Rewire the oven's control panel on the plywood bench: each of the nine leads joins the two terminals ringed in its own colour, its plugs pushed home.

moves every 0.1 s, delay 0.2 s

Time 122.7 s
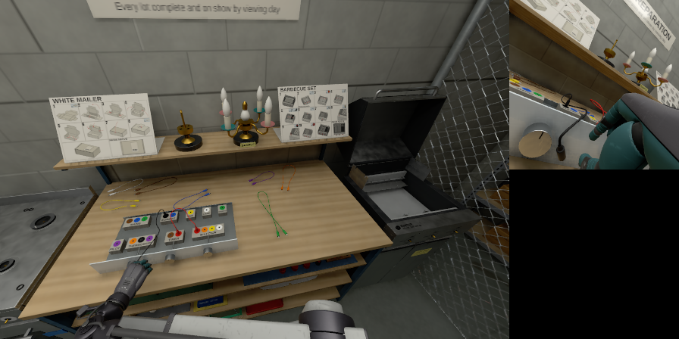C538 R391690334493578562521441578007t515529622i515566623m506536586r492532578l482532571e416660278

R490519505
R491517505501500500500
R492512505
R493505506
R494502505
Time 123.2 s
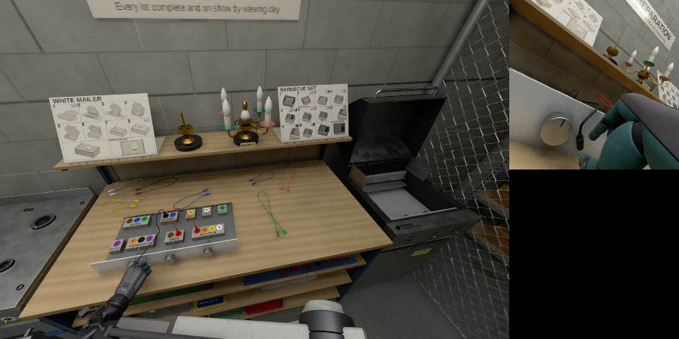C538 R387698335494577563522439576007t515529622i515566623m506536586r492532578l482532571e411667279

R495501504
R497501503
R499500502
hold
hold
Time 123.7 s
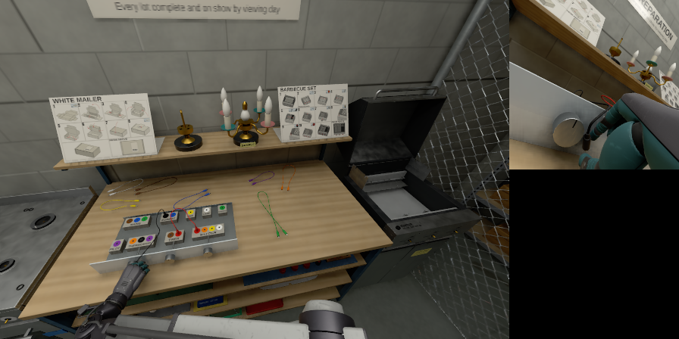C538 R384699337494577563522439576007t515529622i515566623m506536586r492532578l482532571e408669281

Rt500503501i500497500
Rt500504500i501496499
Rt500504500i501496499
Rt500505500i500498500
Rt500504500i499503501
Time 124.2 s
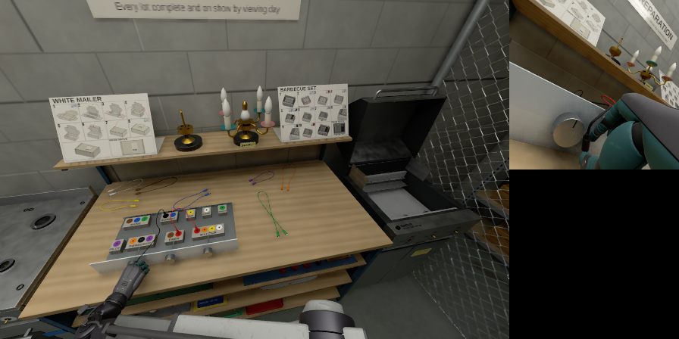C538 R384699337494577563522439576002t515532622i516563622m506536586r492532578l482532571e408669281

Rt500504500
Rt500504500i500499500
Rt500504500i501496499
Rt500504500i501495499
Rt500504500
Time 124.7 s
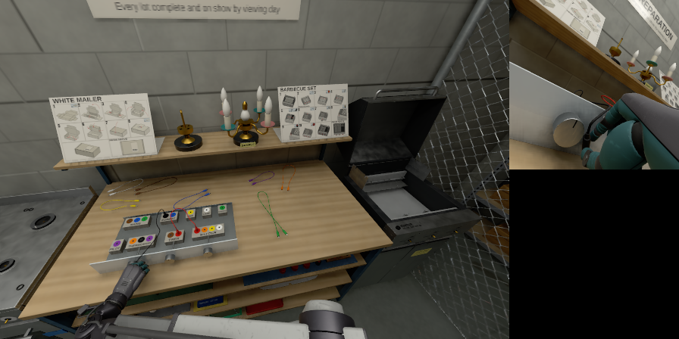C538 R384699337494577563522439576000t515538622i516564622m506536586r492532578l482532571e408669281

Rt499504500i499503501
Rt499504500
hold
Ri500498500
Rt500503499i501496499
